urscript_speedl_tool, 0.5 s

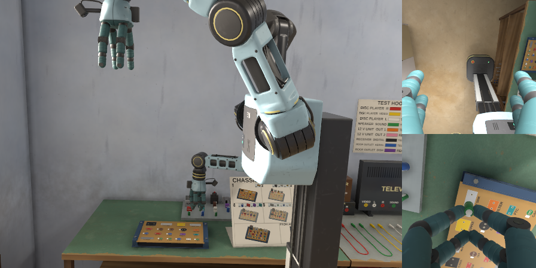R -2 583 1448, -5 100 -1, 28 1 -96, 7, tips 19 -11 130, 19 11 130, -19 5 128, -19 -5 128. L -191 -28 772, 0 100 0, -4 0 100, 112, tips 19 66 131, 19 -66 131, -19 -66 131, -19 66 131. Base. Camera 702, 1 17 99, 100 -3 0

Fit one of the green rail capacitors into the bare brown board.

speedl(in_tool([-0.054, 0.191, 0.051, -0.01, 0.00, -0.01]), a=5) # right
rq_move(255) # right
set_thumb([0.000, 0.000, 0.000]) # right
set_index([0.000, -0.002, -0.001]) # right
set_middle([0.000, 0.000, 0.000]) # right
set_ring([0.000, 0.000, 0.000]) # right
speedl(in_tool([0.000, -0.001, 0.000, 0.00, 0.00, 0.00]), a=5) # left
rq_move(0) # left
set_thumb([0.000, 0.000, 0.000]) # left
set_index([0.000, 0.000, 0.000]) # left
set_middle([0.000, 0.000, 0.000]) # left
set_ring([0.000, 0.000, 0.000]) # left
set_base([0.000, 0.000, 0.000])
